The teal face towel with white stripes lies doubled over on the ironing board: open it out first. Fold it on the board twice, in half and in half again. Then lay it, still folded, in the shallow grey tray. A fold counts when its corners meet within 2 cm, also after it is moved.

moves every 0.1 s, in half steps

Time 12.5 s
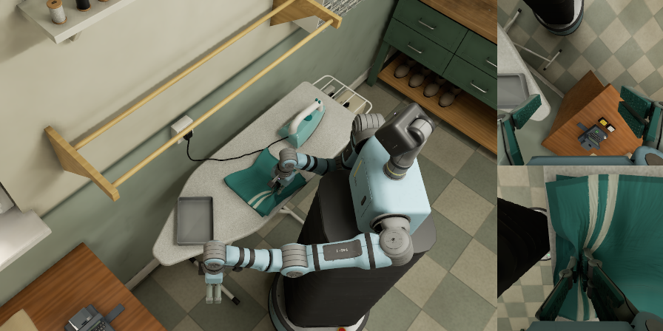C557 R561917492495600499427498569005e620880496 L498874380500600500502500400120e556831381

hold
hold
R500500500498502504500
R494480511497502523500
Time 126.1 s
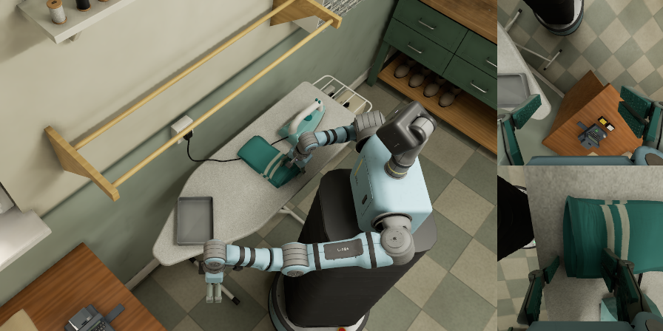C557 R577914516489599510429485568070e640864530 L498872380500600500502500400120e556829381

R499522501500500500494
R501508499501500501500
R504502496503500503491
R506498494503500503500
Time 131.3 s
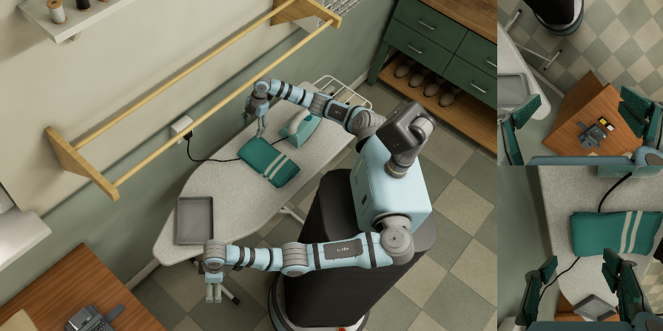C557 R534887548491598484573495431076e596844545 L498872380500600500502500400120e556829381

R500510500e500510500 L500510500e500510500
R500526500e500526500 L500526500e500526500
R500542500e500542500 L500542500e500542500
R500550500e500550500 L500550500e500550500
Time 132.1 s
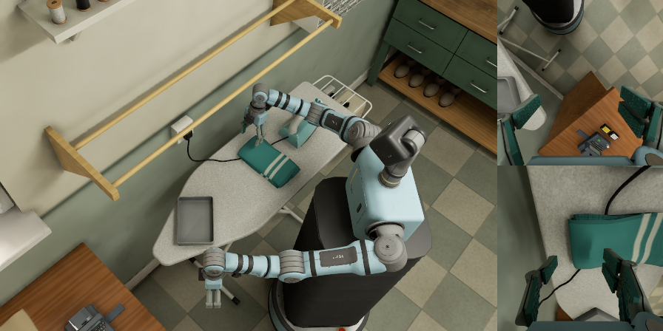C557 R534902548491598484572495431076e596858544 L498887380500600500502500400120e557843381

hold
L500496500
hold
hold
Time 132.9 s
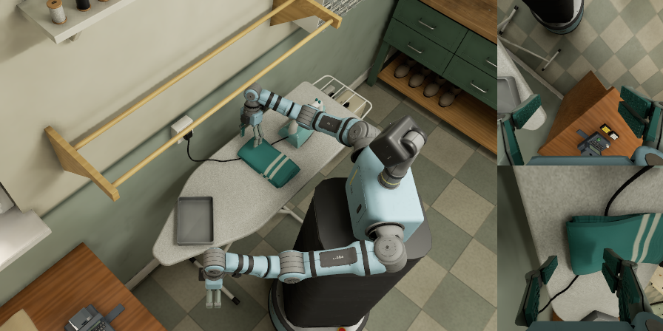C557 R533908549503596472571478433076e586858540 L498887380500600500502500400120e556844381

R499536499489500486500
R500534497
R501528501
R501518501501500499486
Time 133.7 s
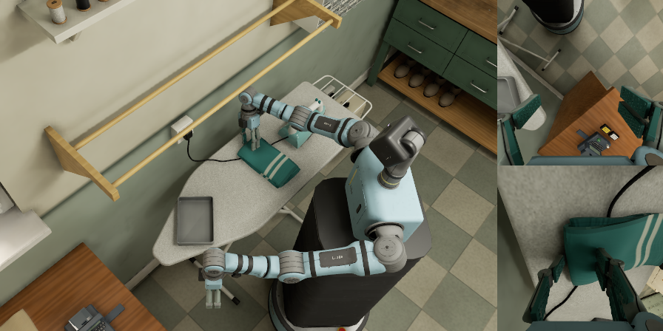C557 R533915548509594468570471434051e579855536 L498887380500600500502500400120e556844381

R512488492517500517500
R516486488522498523493
R516488488525498529500
R516488488525498529493
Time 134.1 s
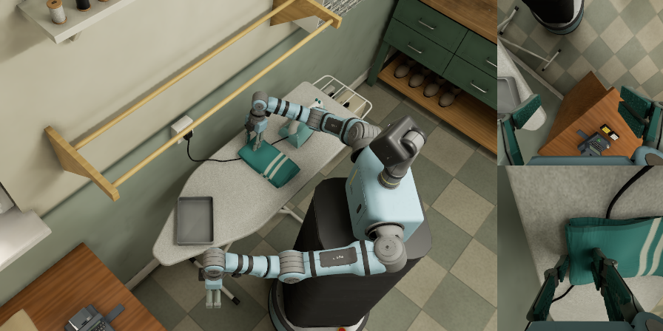C557 R536912546492599486573496432037e597863542 L498887380500600500502500400120e556843381

R513490488521500525500
R510494488516500520500
R506498492508498512500
R502500496501498504500
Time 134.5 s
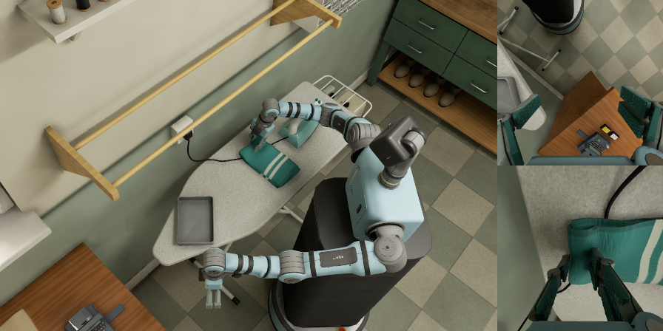C557 R538911544480598496573512433033e609862547 L498887380500600500502500400120e556843381

hold
R500500500
R500498503499500499521
R497492506492502491500
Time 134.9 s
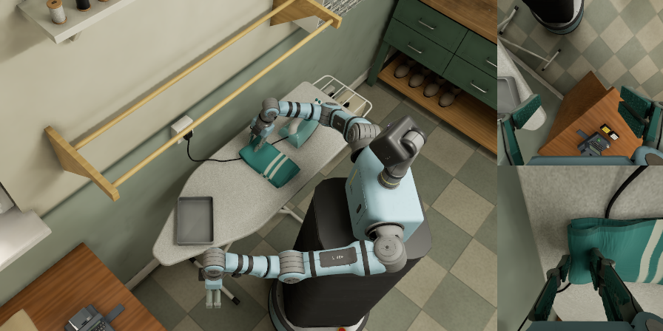C557 R538910545481598495573511432039e609862547 L498887380500600500502500400120e556844381

R491488511482502484540
R487496512478502480534
R486512508479500478525
R491526503484500480500
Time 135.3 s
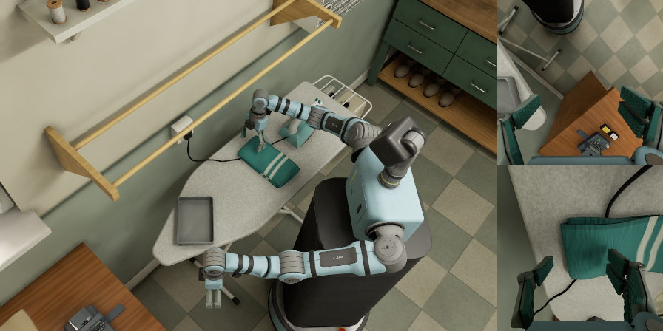C557 R535911547495598480572490432090e597862543 L498887380500600500502500400120e556844381

R496534498488500484500
R500534497493500490500
R504528496496500496488
R507516496497500497500
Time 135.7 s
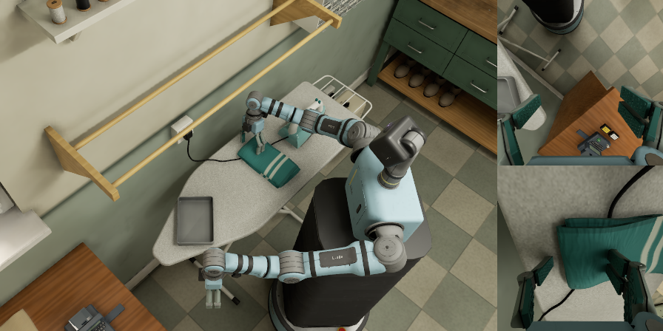C557 R535917546501596473571480433084e590863539 L498887380500600500502500400120e556844381

R509506495499500496480
R509500495497500494500
R506500494496500496490
R504500496496500496500
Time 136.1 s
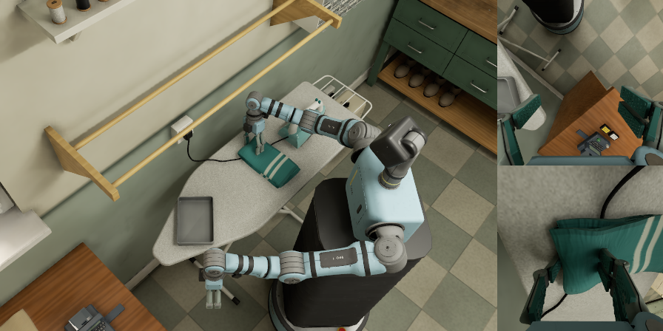C557 R537917545505596471571476433062e589862538 L498887380500600500502500400120e556844381

R506498497497500497500
R503502497499500499497
R503502497
hold
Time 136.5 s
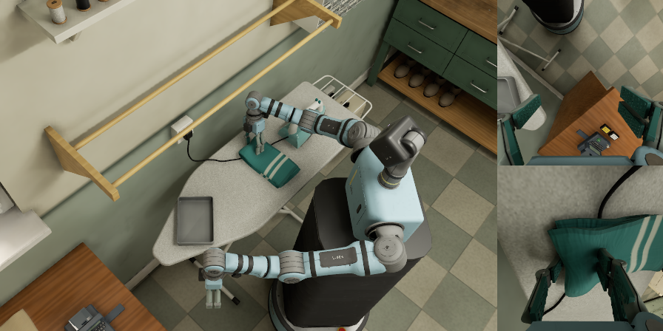C557 R538916544507595470570474434057e589862538 L498887380500600500502500400120e556844381

hold
hold
hold
R503500500511500512500
R506496497522500523494
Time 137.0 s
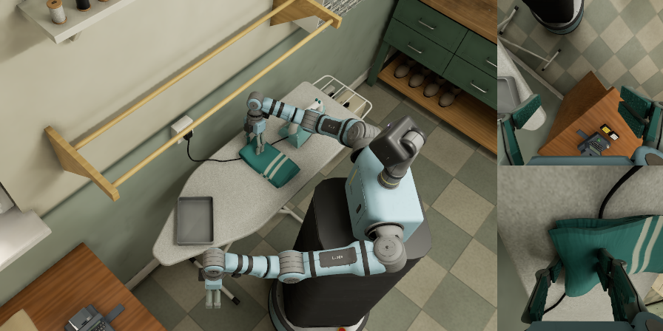C557 R538916544502597475571481433057e591863539 L498887380500600500502500400120e556844381

R510492493528500529500
R513490490526500530490
R512492489526500530500
R510494490527500532493
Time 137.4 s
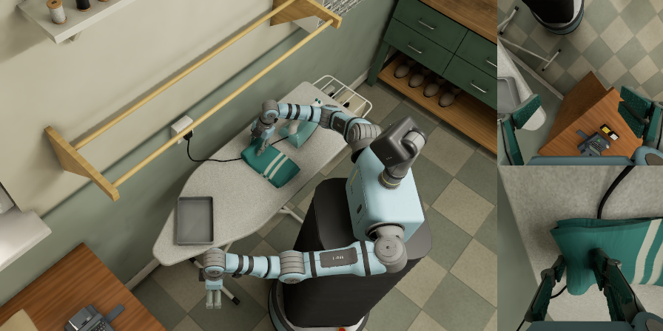C557 R540913542481598495572511431044e609864546 L498887380500600500502500400120e556843381

R512494489526498530500
R512492489522498526500
R507496493512498516500
R502500496
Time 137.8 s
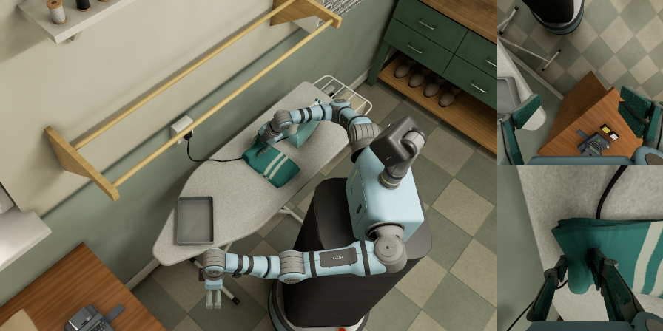C557 R542912541467594508569530434039e619860550 L498887380500600500502500400120e556843381

hold
hold
hold
hold
R503500497501500501493
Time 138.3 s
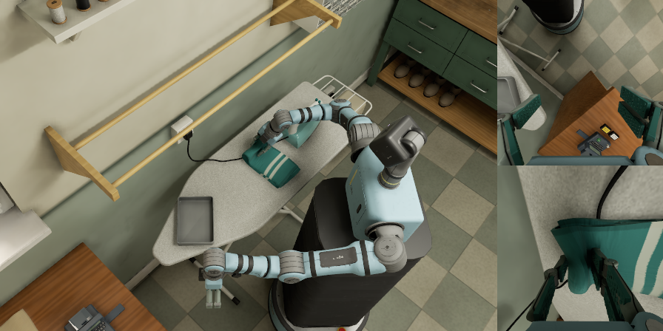C557 R542912541467594508570530435039e619860550 L498887380500600500502500400120e556844381

R504500496500500500490
R504500496494500494490
R503502497489498488490
R500504497483498483490
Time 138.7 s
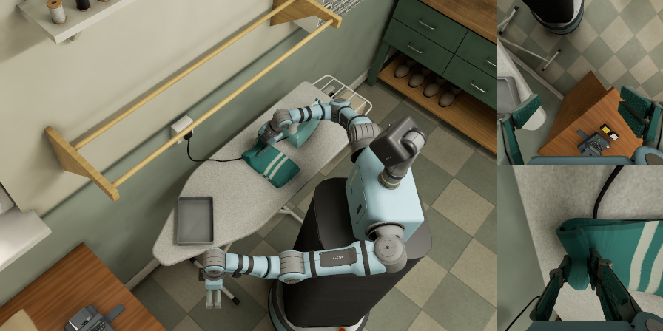C557 R542912540470595504571525434023e618860550 L498887380500600500502500400120e556844381

R501504499481500480490
R501504499485500484490
R501506499489500488491
R502508496494500494492
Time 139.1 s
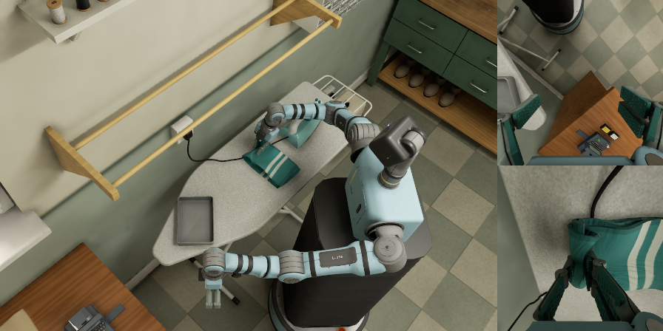C557 R542912540480598495573512433015e613861549 L498887380500600500502500400120e556844381

R503508497497500497493
R503506497499500499493
R504506499499502499493
hold
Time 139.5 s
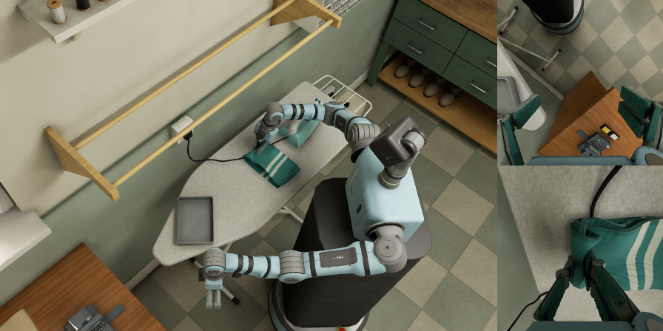C557 R542912540481598494573510433013e613862548 L498887380500600500502500400120e556844381

hold
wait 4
R501502499 L500494500
R501488499e500484497 L500480500e500482500
R501470499e500466497 L500464500e500464500
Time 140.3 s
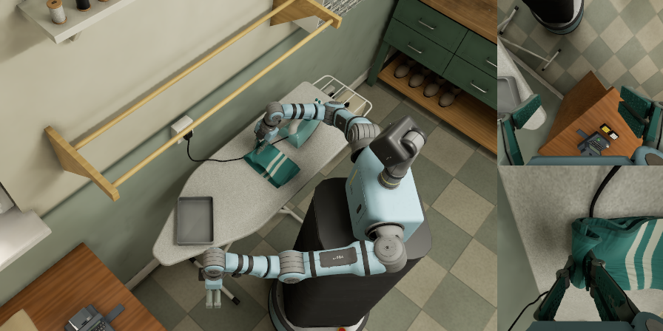C557 R542911540481598494573510432013e613861549 L498886380500600500502500400120e556843381

R503454500499500499494e500450500 L501450501e500450500
R503448500500500500495e500448503 L503448500e500450500
R500450500500500500495e500452503 L501450499e500454500
R500460500500500500495e500460500 L500460500e500458500
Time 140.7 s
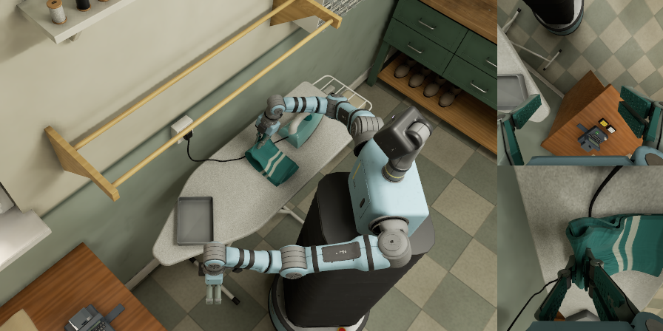C557 R542900540481598494573510432009e613850549 L498875380500600500502500400120e556832381

R500478500e500472494 L500478500e503468500
hold
L500502500
hold
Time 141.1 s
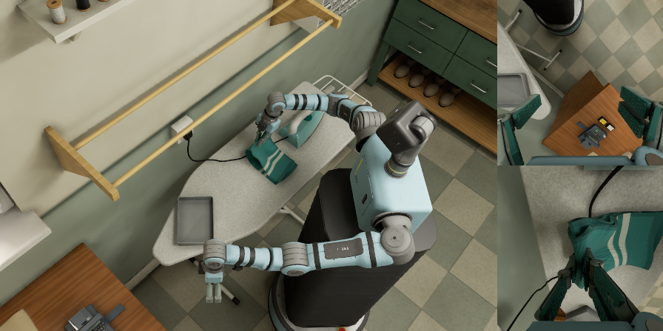C557 R542898540481598494573509432009e613847548 L498872380500600500502500400120e556828381

hold
hold
R500498500
R500496500
R490474501503500503500
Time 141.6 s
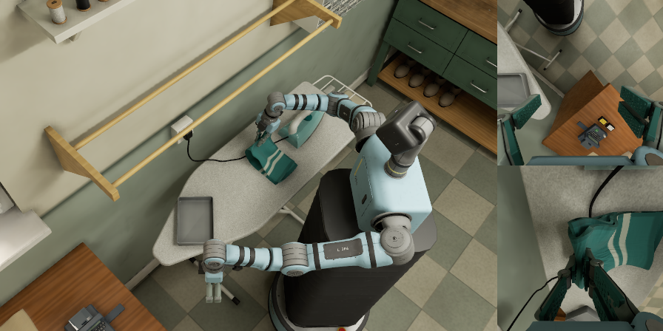C557 R542898540481598494573510432009e613847548 L498872380500600500502500400120e556828381

R476444501508500509500
R466426499511500512500
R462420498512500513500
R456422495510504513500
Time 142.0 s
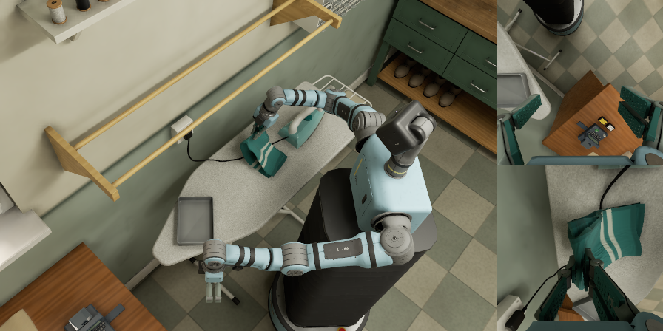C557 R537886540476597499572518433009e608844549 L498872380500600500502500400120e556828381

R451428492508510512500
R447434487508514517500
R444438482512518524500
R441440476513518529500
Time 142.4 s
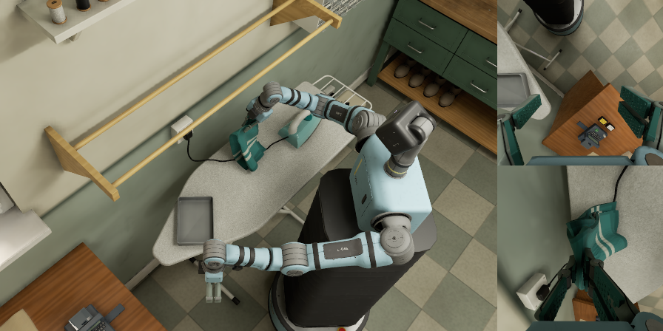C557 R526870538465593509564531429009e597847543 L498872380500600500502500400120e556828381

R441446470512518530500
R442452462506518530500
R442460453499516528500
R442468445494516525500
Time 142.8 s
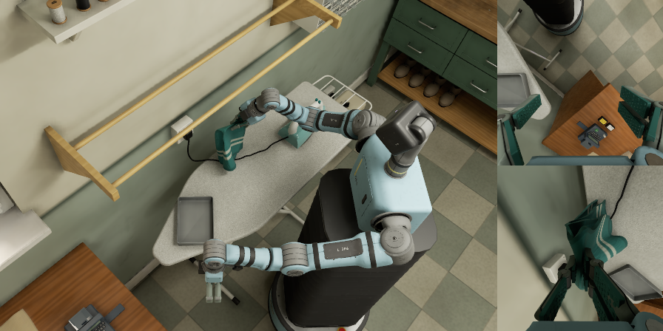C557 R514860530450585517548544424009e586852530 L498872380500600500502500400120e556828381

R443474441490514524500
R444476438487514518500
R444478435484514512500
R445478431481514507500
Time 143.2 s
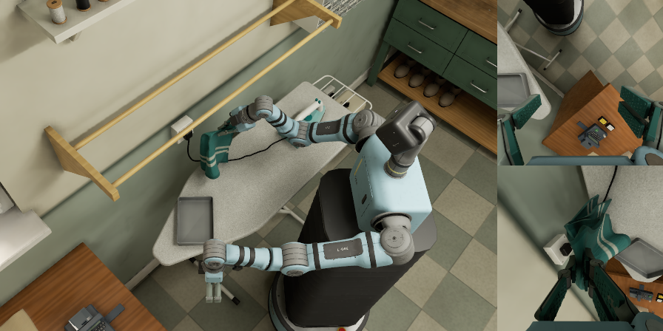C557 R502856518442580515535541416009e575854514 L498872380500600500502500400120e556828381

R449480429481514507500
R458484427479514504500
R465486423476512501500
R472488419475510499500
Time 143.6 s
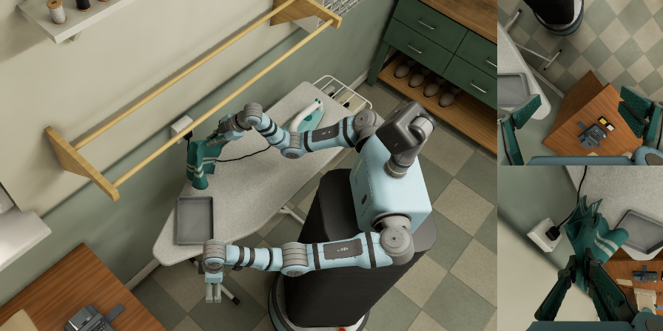C557 R493853505442581511527532409009e567850499 L498872380500600500502500400120e556828381

R478492416472510499500
R482494415472512494500
R482494415472512485500
R482496412472512480500
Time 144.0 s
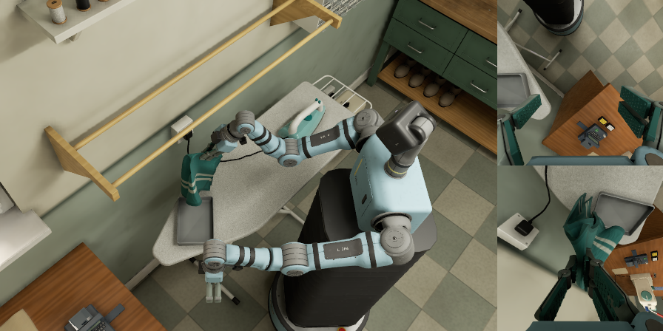C557 R488851486447585500520512403009e562844487 L498872380500600500502500400120e556828381

R482496412474512478500
R481494413475512477500
R481494413477514473500
R485496415479514475500
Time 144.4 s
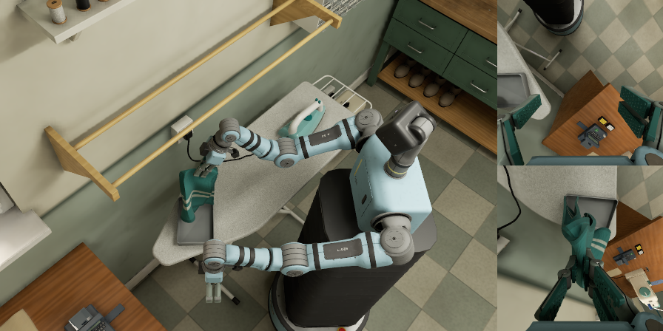C557 R484850468462592490511494401009e555830478 L498872380500600500502500400120e556828381

R489496416481514483500
R491500421480512491500
R492502425477506497500
R495506428477502499500
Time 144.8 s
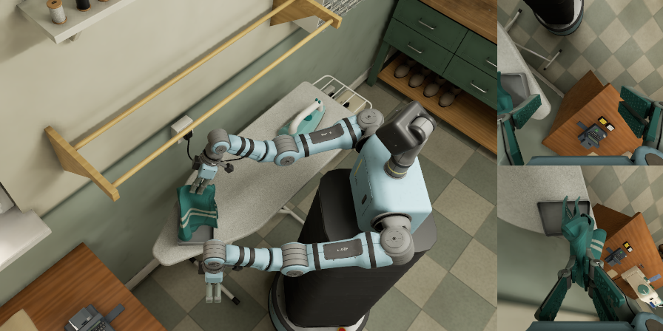C557 R482850451470594482502481402009e553820472 L498872380500600500502500400120e556828381

R497508431477500499500
R499510432477500499500
R497508431477500499500
R497508433479500501500
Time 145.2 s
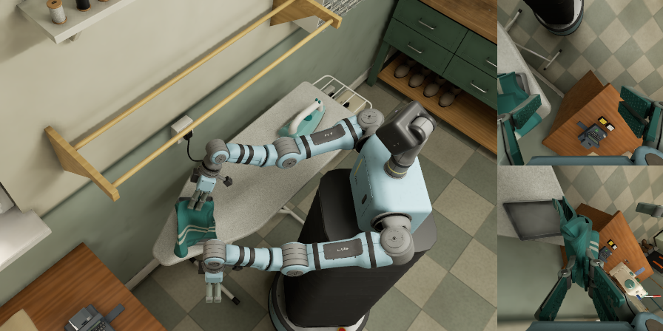C557 R481852437470590469502469405009e554817469 L498872380500600500502500400120e556828381

R497510433479500501500
R498508452483500500500
R501502477
hold
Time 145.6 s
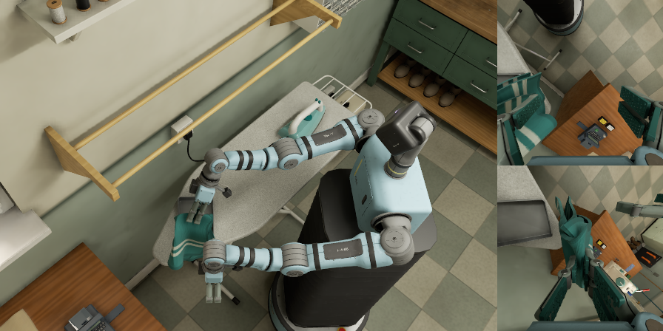C557 R481853427470587461502460408009e554815466 L498872380500600500502500400120e556828381

hold
hold
R500500500497500500500
R500500500
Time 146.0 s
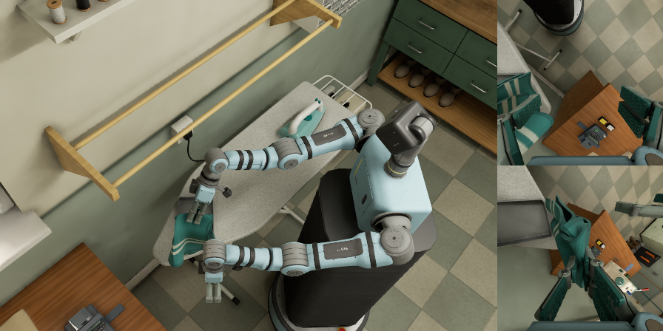C557 R481853427470587461502459409009e554815466 L498872380500600500502500400120e556828381

hold
hold
hold
hold
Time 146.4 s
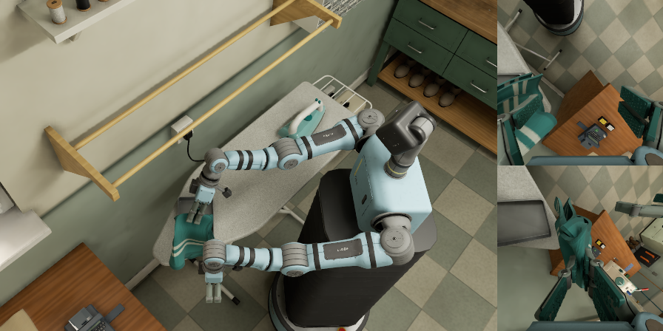C557 R481853427470587461502459409009e554816467 L498872380500600500502500400120e556828381

hold
hold
hold
hold
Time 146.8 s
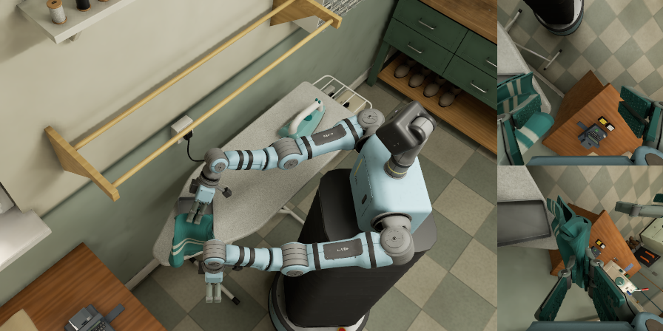C557 R481853427470587461502459409009e554816467 L498872380500600500502500400120e556828381

hold
hold
hold
hold
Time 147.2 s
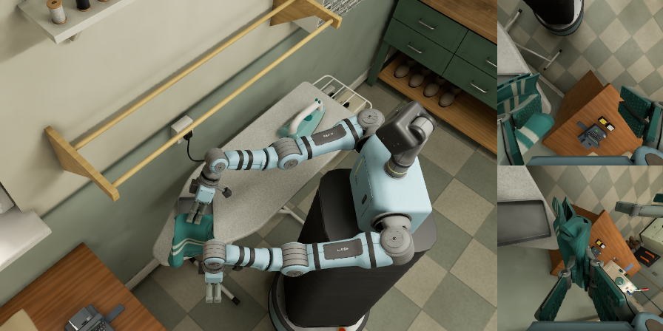C557 R481853427470587461502459409009e554816467 L498872380500600500502500400120e556828381

hold
hold
hold
hold
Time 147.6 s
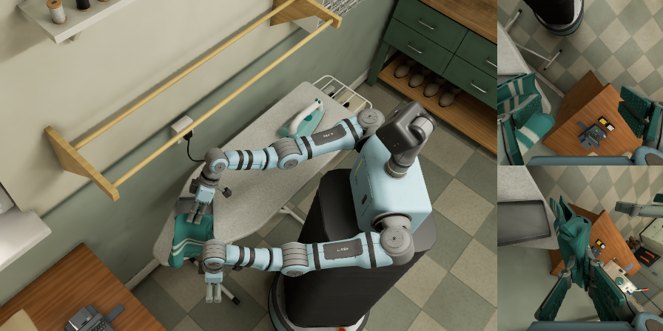C557 R481853427470587461502459409009e554816467 L498872380500600500502500400120e556828381

hold
hold
hold
hold
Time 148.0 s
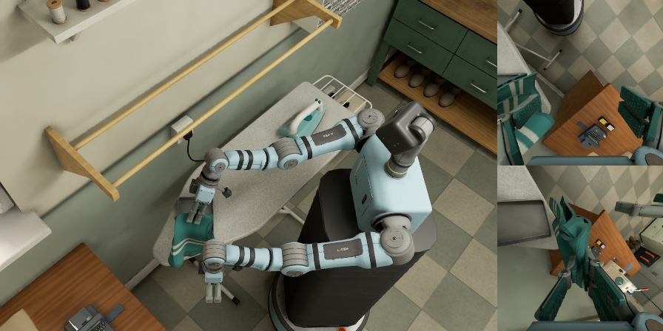C557 R481853427470587461502459409009e554816467 L498872380500600500502500400120e556828381

hold
hold
hold
hold
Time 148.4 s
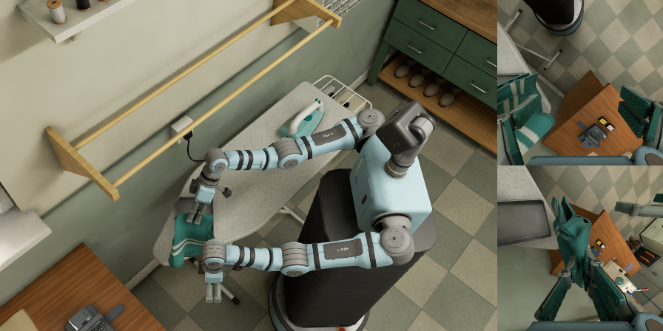C557 R481853427470587461502459409009e554816467 L498872380500600500502500400120e556828381

hold
hold
hold
hold
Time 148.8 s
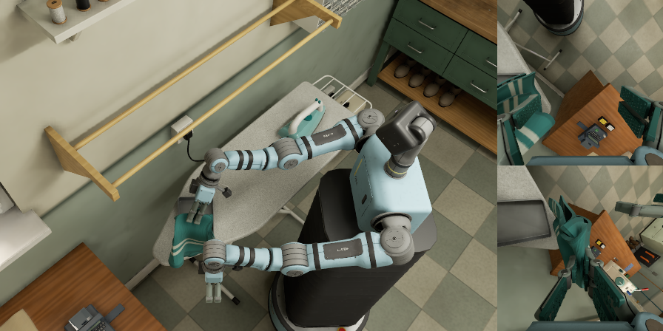C557 R481853427470587461502459409009e554816467 L498872380500600500502500400120e556828381

hold
hold
hold
hold
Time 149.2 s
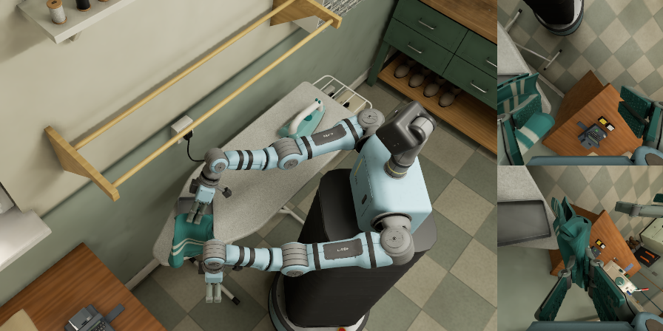C557 R481853427470587461502459409009e554816467 L498872380500600500502500400120e556828381

hold
hold
hold
hold
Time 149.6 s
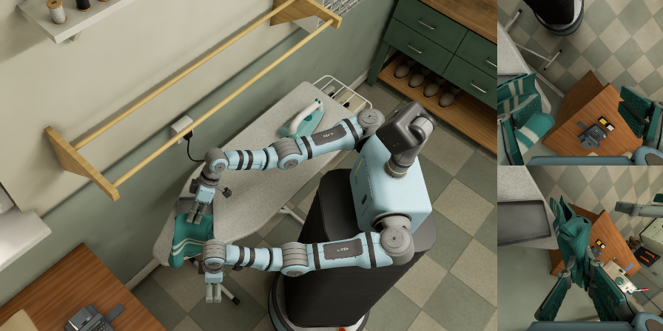C557 R481853427470587461502459409009e554816467 L498872380500600500502500400120e556828381

hold
hold
hold
hold
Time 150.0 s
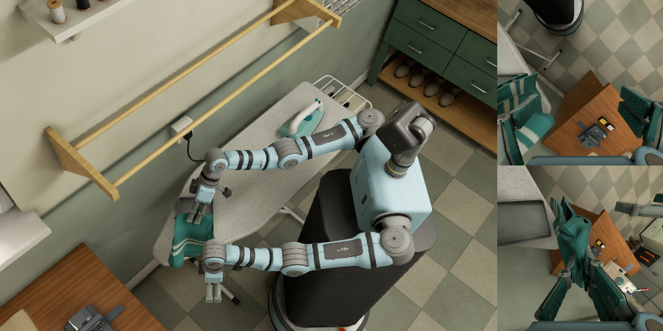C557 R481853427470587461502459409009e554816467 L498872380500600500502500400120e556828381

hold
hold
hold
hold
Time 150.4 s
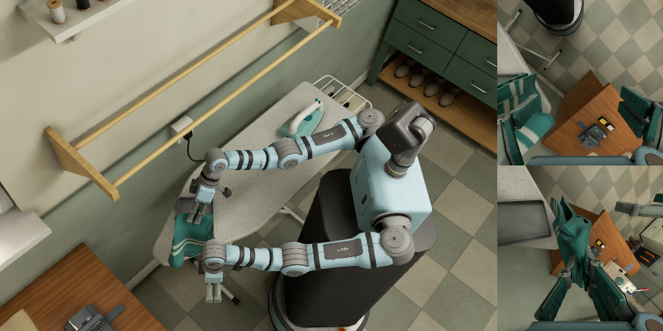C557 R481853427470587461502459409009e554816467 L498872380500600500502500400120e556828381

hold
hold
R497520500499500501500
R494540503500500503500
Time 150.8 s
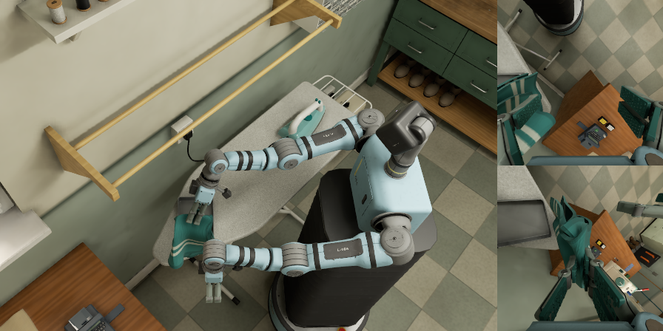C557 R480856427470587461502460409009e554816467 L498872380500600500502500400120e556828381

R493550507500500508500
R495544515500502514500
R495532527505502511500
R498524535513500505500
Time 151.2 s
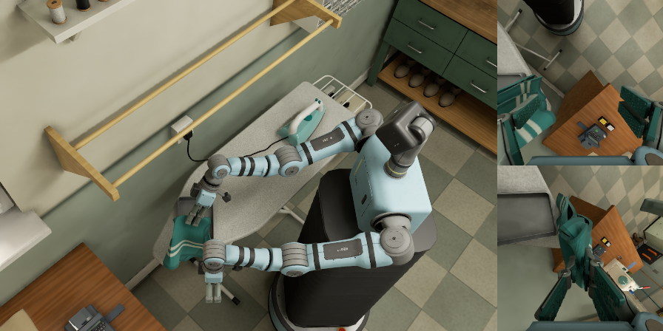C557 R479864430464585463504462408009e557827467 L498872380500600500502500400120e556828381

R499516542518500502500
R499514548520502500500
R497518549520502492500
R497520549522500485500
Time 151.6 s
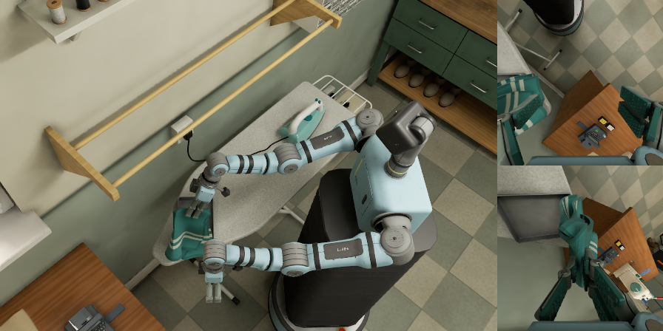C557 R478868441467591475503475403008e556826469 L498872380500600500502500400120e556828381

R499520548520500489500
R500520547517500495500
R502526545514500498500
R502528542513500499500
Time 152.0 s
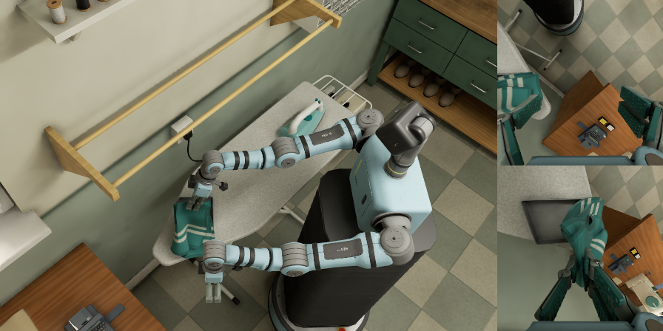C557 R478873450471594485503485401008e554821472 L498872380500600500502500400120e556828381

R502532540511500500500
R502534540511500500500
R500538538511500500500
R502540534511502500500
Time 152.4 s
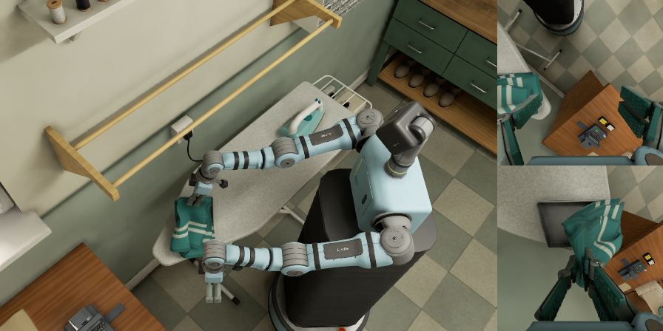C557 R478881458471595492503492400008e554825474 L498872380500600500502500400120e556828381

R501540533510502502500
R502540531508500503500
R504544530510500504500
R504546527510500504500
